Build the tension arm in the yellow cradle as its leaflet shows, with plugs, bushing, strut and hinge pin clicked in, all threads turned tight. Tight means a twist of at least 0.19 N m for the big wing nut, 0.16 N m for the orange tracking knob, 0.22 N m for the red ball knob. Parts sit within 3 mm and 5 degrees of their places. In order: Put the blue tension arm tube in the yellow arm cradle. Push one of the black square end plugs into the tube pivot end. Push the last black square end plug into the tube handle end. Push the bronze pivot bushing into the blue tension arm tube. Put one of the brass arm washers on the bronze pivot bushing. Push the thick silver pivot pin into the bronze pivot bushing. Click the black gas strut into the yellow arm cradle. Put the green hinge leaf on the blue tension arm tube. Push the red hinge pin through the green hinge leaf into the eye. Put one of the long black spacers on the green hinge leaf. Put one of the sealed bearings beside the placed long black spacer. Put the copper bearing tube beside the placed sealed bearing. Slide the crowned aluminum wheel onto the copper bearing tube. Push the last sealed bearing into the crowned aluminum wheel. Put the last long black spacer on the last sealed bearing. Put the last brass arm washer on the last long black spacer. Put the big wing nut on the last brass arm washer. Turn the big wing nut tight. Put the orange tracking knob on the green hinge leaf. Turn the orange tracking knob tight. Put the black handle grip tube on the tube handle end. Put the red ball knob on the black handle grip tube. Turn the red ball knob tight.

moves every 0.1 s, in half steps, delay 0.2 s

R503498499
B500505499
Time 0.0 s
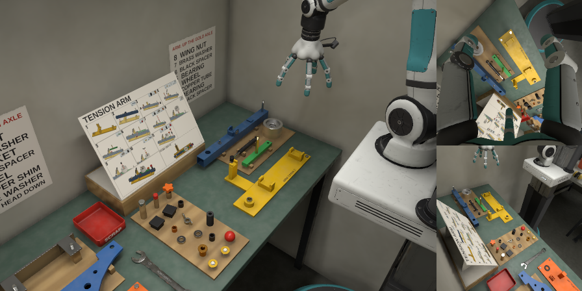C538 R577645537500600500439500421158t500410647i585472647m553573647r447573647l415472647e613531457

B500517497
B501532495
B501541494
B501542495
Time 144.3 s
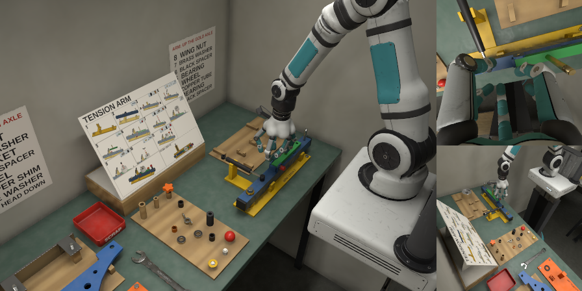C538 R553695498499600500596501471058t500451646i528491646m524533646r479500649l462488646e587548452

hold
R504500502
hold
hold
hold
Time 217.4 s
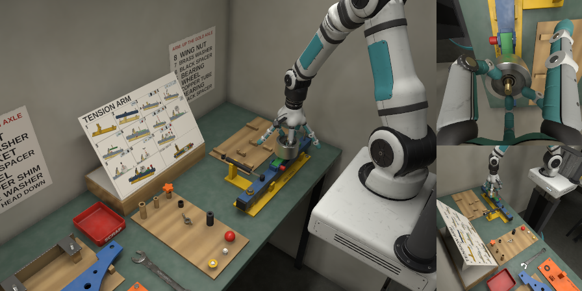C538 R568698519500600499511501599050t500466633i605466636m519526632r481526632l391465633e591553464

R439472465500526500500t500501500i504499496l499499499
R422506459500534500500t500504498i502499498m498498499r502497499l501500501
R416524458500538500500t500508496i499500501m496494497r504494497l505501504
R416530456499538502500t500509495i496501503m495492496r505493496l507502506
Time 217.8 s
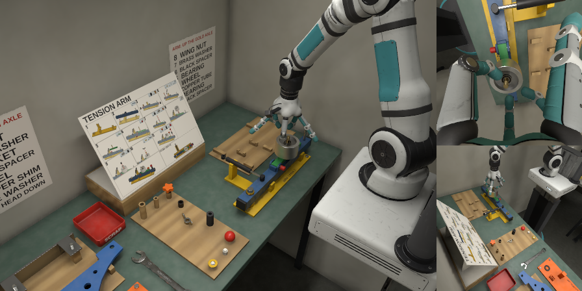C538 R560687515500600499524501597046t500468633i609465633m518525632r482525632l388464630e591549456

R417532454499536502500t500497502i504499496m501501502r499501502l497499498
R417532454499536502500t500495504r497504503
R416532456499538502500
R416532456502538501500
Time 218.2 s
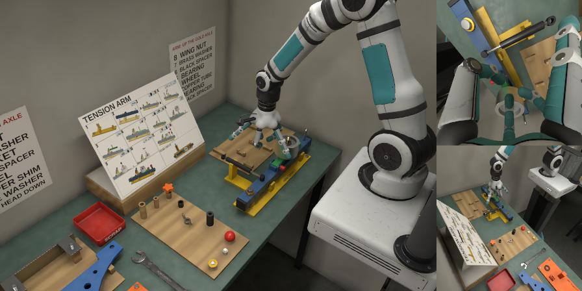C538 R540694505500600499550501586033t500476629i607465634m515519630r486520630l392465634e580552456

R416532456502538501500
R417532454499538502500
R419532455499536502500
R418532457499536502500
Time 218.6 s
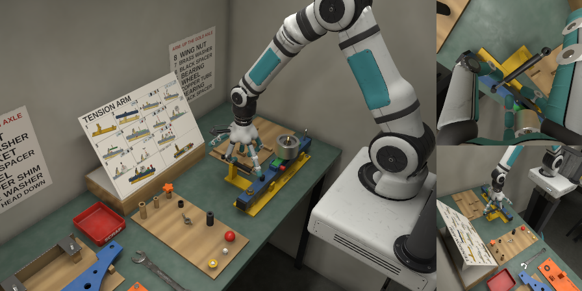C538 R521701496501600500573500568043t500471633i613464629m517523633r483524633l388463629e568558455

R418530457501538503500
R418530457501538503500
R418532457499538502500
R420532458499536502500
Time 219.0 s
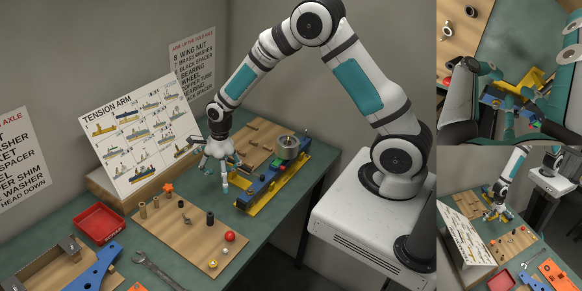C538 R502709486501600500590500544043t500471633i613464629m517524633r483524633l387463629e555566453

R424530459499534502500
R429526462501532503500
R441524469501528503500
R455520477499522502500
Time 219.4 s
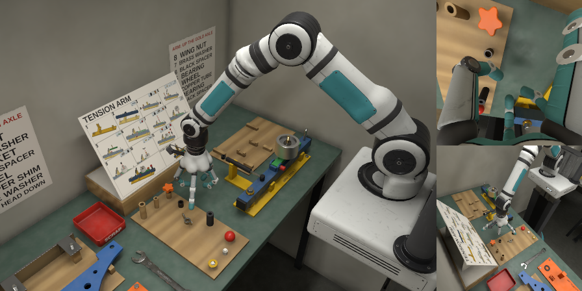C538 R484716476501600500598500518043t500471633i613464629m517524633r483524633l387463629e544576449

R472514484499514502500
R484508491500508500500
R493502495
hold
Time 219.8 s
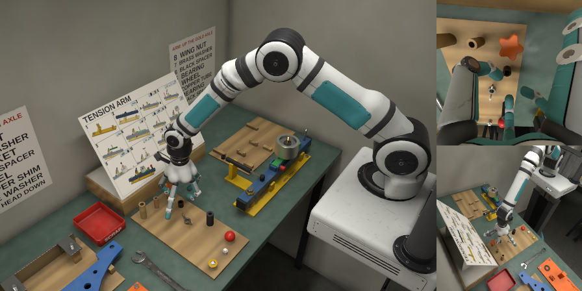C538 R473721471500600500600500501043t500471633i613464629m517524633r483524633l387463629e538583446

hold
hold
R504498502
hold
hold
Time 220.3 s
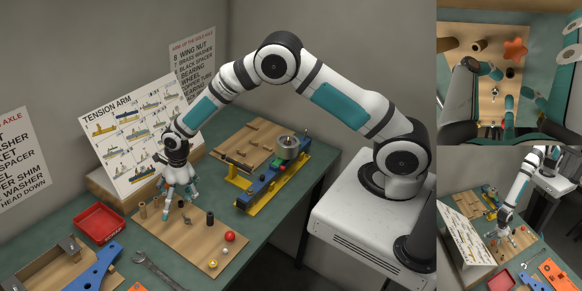C538 R472722470500600500600500499043t500471633i613464629m517524633r483524633l387463629e537584446

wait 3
R504496502
hold
hold
R504514502t500502500m499499500r500499500
R504530502499500502500t500505500m497497500r502497500
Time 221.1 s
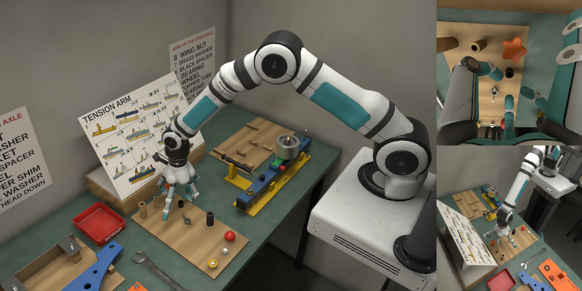C538 R472722470500600500600500499043t500471633i613464629m517524633r483524633l387463629e537584446

R504538500t500506500m497496500r503496500
R504536500t500505500m497496500r503496500
R504530500t500505500m497496500r503496500
R502520501t500504500m497496500r503496500
